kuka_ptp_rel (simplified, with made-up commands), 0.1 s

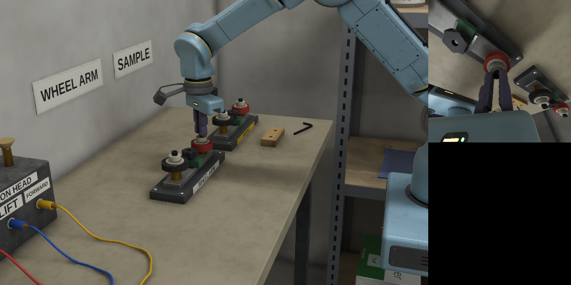R joints -22 37 -21 89 -3 66 107, 611 82 943, 0 0 -100, 79 -62 0, 10. Torso joints 468. Camera 191 1119 1337, 33 -87 -36, -94 -34 -3

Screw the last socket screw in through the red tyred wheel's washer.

PTP_REL {A1 -0.87, A2 0.11, A3 -1.42, A4 0.30, A5 1.05, A6 -0.20, A7 4.37}
GRIP(0.0)
